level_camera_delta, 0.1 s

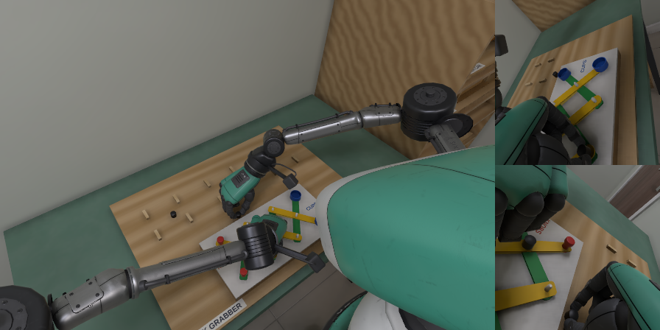R -13 676 459, 0 100 0, -86 0 -50, 2, tips 15 34 124, 16 58 126, 6 43 69, -10 40 60, -21 40 55. L 70 647 338, 0 100 0, -33 0 -94, 4, tips 15 -33 124, 16 -57 126, 6 -46 62, -10 -43 56, -22 -42 51. Base. Camera 1502, 1 73 68, 100 -2 0

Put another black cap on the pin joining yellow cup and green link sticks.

R503484501500502500498t501510497i502490497m500500497r500501497l500500498 L500501500500500500501t500501500i500499500m500501501r500500500l501501501 B500500500
